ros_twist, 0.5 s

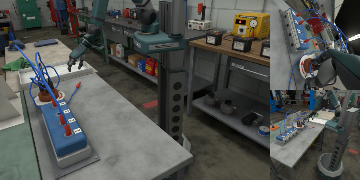R 537 183 1029, 33 -18 -93, 72 69 13, 33, tips 15 14 124, 15 79 125, 6 44 74. Base. Camera 415 1296 1414, -17 -88 -45, -98 21 -5

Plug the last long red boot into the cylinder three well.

twist: {linear: {x: -0.023, y: -0.112, z: -0.034}, angular: {x: 0.27, y: 0.26, z: -0.56}}
gripper: {position: 0.033}
thumb: {thumb_x: 0.000, thumb_y: 0.000, thumb_z: 0.000}
index: {index_x: 0.000, index_y: 0.000, index_z: 0.000}
middle: {middle_x: 0.000, middle_y: 0.000, middle_z: 0.000}
cmd_vel: {linear: {x: 0.000, y: 0.000}, angular: {z: 0.000}}
